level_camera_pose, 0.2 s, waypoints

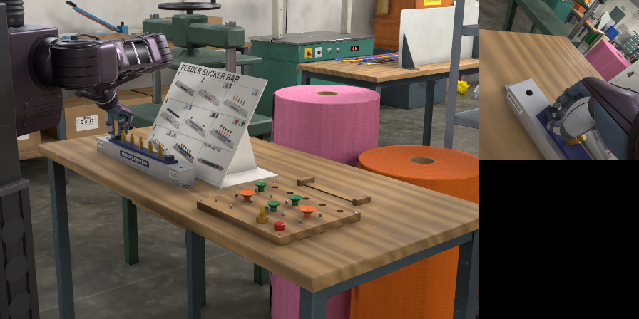R -362 484 1997, -6 100 5, 54 -1 84, 16, tips 12 24 104, 17 55 106, 3 51 105, -9 36 47, -18 35 42. Base. Camera 550, 0 27 96, 100 0 0
R409621749494600505554499584016t500500500i500500500m500500500r500500500l500500500 B500500500

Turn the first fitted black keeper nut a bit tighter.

R409621749493600505558500581002t507534484i499480492m501487494r501499501l501499501 B500500501
